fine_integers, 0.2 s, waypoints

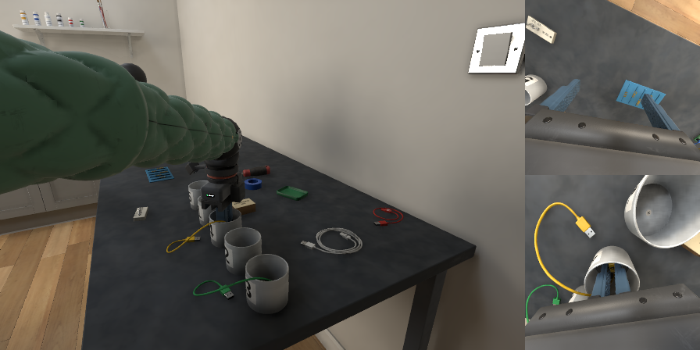R 812 -275 28, 0 0 -100, 79 62 0, 10. L 739 153 137, 0 0 -100, 0 100 0, 110. Base. Camera 574 -787 360, 52 78 -34, 83 -56 -1
81241,-27451,2849,-13739,-28219,-60,977,73936,15256,13726,2,-31394,-32,11000,0,0,0

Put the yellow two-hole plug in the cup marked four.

81241,-27430,1789,-13731,-28213,-67,0,73923,15240,13741,2,-31406,-20,11000,-10,-5,-1
